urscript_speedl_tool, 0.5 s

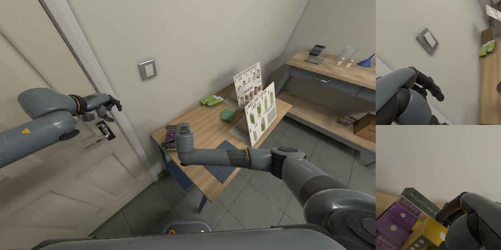R -32 572 429, 1 97 25, -3 -25 97, 37, tips 17 17 123, 26 71 125, 6 72 125, -15 73 121. L -313 366 390, 6 97 24, -19 25 -95, 24, tips 17 -19 124, 26 -74 125, 6 -44 75, -13 -41 67. Base. Camera 739, 0 75 66, 100 0 0

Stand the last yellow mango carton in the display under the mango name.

speedl(in_tool([0.004, 0.004, 0.063, -0.01, -0.01, 0.00]), a=5) # right
rq_move(195) # right
set_thumb([0.000, 0.000, 0.000]) # right
set_index([0.000, 0.000, 0.000]) # right
set_middle([0.000, 0.000, 0.000]) # right
set_ring([0.000, 0.000, 0.000]) # right
speedl(in_tool([0.000, 0.000, 0.000, 0.00, 0.00, 0.00]), a=5) # left
rq_move(192) # left
set_thumb([0.000, 0.000, 0.000]) # left
set_index([0.000, 0.000, 0.000]) # left
set_middle([0.000, 0.000, 0.000]) # left
set_ring([0.000, 0.000, 0.000]) # left
set_base([0.000, 0.000, 0.000])
